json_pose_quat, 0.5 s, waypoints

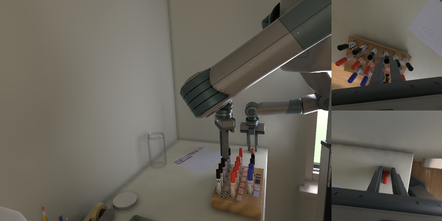R 114 -442 15, -8 -19 -98, -92 38 0, 26. L 339 -87 147, 0 0 -100, 10 -99 0, 16. Base. Camera 476 742 530, 12 -97 -21, -99 -11 -8
{"right": {"position": [0.114, -0.442, 0.015], "rotation": [0.085, 0.552, -0.827, 0.058], "gripper": 0.026}, "left": {"position": [0.339, -0.087, 0.147], "rotation": [0.002, -0.999, -0.050, 0.001], "gripper": 0.016}, "base": [0.000, 0.000, 0.000]}

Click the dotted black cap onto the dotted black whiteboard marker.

{"left": {"position": [0.338, -0.080, 0.141], "rotation": [0.000, -0.999, -0.050, 0.000], "gripper": 0.000}}
